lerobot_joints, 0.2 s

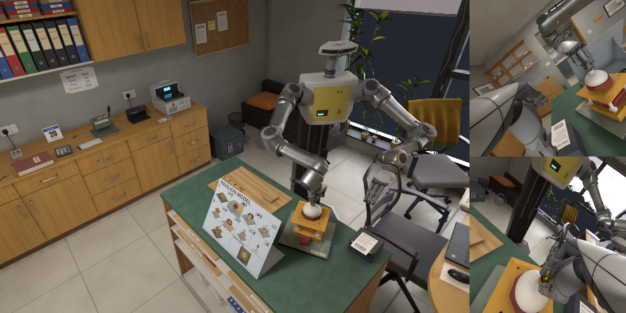R joints 65 41 -50 64 108 -104 -97, 667 -237 221, -3 -2 -100, -71 70 1, 12, tips 16 34 134, 26 62 136, 6 62 135, -11 47 60. L joints 49 44 -61 105 32 -32 36, 697 30 232, 28 -31 -91, -62 67 -42, 104, tips 9 10 133, 25 -112 135, 6 -113 135, -11 -113 131. Torso joints 914. Base. Camera 1665 -641 1183, -83 3 -56, 7 100 -5
{"right_j1.pos": 65.3, "right_j2.pos": 40.7, "right_j3.pos": -50.3, "right_j4.pos": 64.1, "right_j5.pos": 108.1, "right_j6.pos": -104.1, "right_j7.pos": -97.2, "right_grip.pos": 11, "right_thumb_x.pos": 15.9, "right_thumb_y.pos": 34.2, "right_thumb_z.pos": 134.1, "right_index_x.pos": 26.3, "right_index_y.pos": 62.0, "right_index_z.pos": 135.9, "right_middle_x.pos": 6.3, "right_middle_y.pos": 62.0, "right_middle_z.pos": 135.0, "right_ring_x.pos": -10.7, "right_ring_y.pos": 47.0, "right_ring_z.pos": 60.2, "left_j1.pos": 49.0, "left_j2.pos": 43.6, "left_j3.pos": -61.3, "left_j4.pos": 104.9, "left_j5.pos": 32.0, "left_j6.pos": -32.3, "left_j7.pos": 35.9, "left_grip.pos": 100, "left_thumb_x.pos": 8.8, "left_thumb_y.pos": 10.0, "left_thumb_z.pos": 133.1, "left_index_x.pos": 24.9, "left_index_y.pos": -112.4, "left_index_z.pos": 134.9, "left_middle_x.pos": 6.5, "left_middle_y.pos": -112.6, "left_middle_z.pos": 135.3, "left_ring_x.pos": -11.4, "left_ring_y.pos": -113.2, "left_ring_z.pos": 131.3, "t1.pos": 913.8, "forward.pos": 0.0, "left.pos": 0.0, "turn_left.pos": 0.0}

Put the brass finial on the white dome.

{"right_j1.pos": 63.7, "right_j2.pos": 42.6, "right_j3.pos": -49.0, "right_j4.pos": 67.7, "right_j5.pos": 108.3, "right_j6.pos": -100.9, "right_j7.pos": -94.2, "right_grip.pos": 0, "right_thumb_x.pos": 12.9, "right_thumb_y.pos": 42.2, "right_thumb_z.pos": 132.1, "right_index_x.pos": 25.2, "right_index_y.pos": 56.0, "right_index_z.pos": 133.9, "right_middle_x.pos": 7.1, "right_middle_y.pos": 59.9, "right_middle_z.pos": 134.0, "right_ring_x.pos": -10.7, "right_ring_y.pos": 47.1, "right_ring_z.pos": 60.3, "left_j1.pos": 49.0, "left_j2.pos": 43.6, "left_j3.pos": -61.3, "left_j4.pos": 105.0, "left_j5.pos": 31.9, "left_j6.pos": -32.4, "left_j7.pos": 36.0, "left_grip.pos": 100, "left_thumb_x.pos": 8.8, "left_thumb_y.pos": 9.9, "left_thumb_z.pos": 133.1, "left_index_x.pos": 24.9, "left_index_y.pos": -112.5, "left_index_z.pos": 134.8, "left_middle_x.pos": 6.5, "left_middle_y.pos": -112.5, "left_middle_z.pos": 135.3, "left_ring_x.pos": -11.4, "left_ring_y.pos": -113.2, "left_ring_z.pos": 131.3, "t1.pos": 913.8, "forward.pos": -0.1, "left.pos": 0.0, "turn_left.pos": 0.0}
